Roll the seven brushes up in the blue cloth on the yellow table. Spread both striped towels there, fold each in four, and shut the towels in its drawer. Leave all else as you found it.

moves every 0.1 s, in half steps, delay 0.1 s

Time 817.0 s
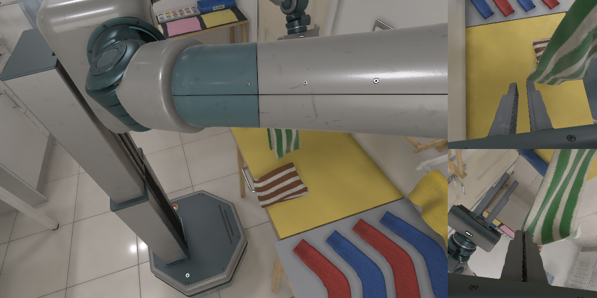C550 R544611415477558578425541447003e558532287 L560642434514587452404500472029e492564526

R496498499501500502500 L496496501498500499504
R496496499501504504500 L494486507496500499500
R496496499500506508500 L490476514492500498506
R496494499497510511500e500512494 L485464523489500497500
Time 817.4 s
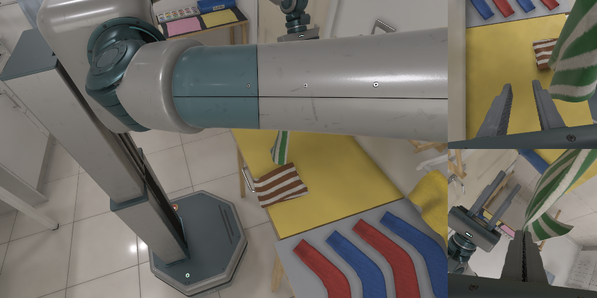C550 R544611415477557579424540448003e558533287 L559641434514586451404500471041e492564526

R497494497495512515500 L479458529485500495507
R497494497494514519500 L473454536481500494500
R499494496494514521500 L465454540479500494508
R499494496493516523500 L458454544477500493500
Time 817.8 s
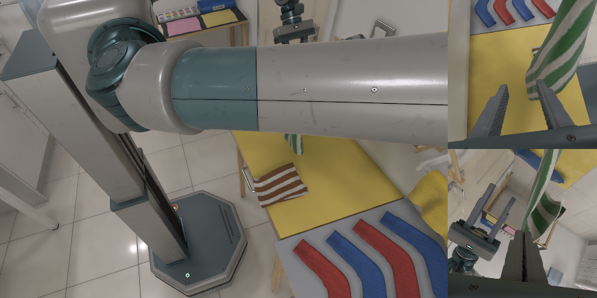C550 R544611414477557578417531453003e557533286 L556634440517581443404500471055e481564534

R499494496493516523500e500508494 L451454544475500492508
R497494495494518525500 L445456544473500492500
R497494495494518525500e499514489 L440460540475500492507
R498494493495518524500 L437464537475500492500
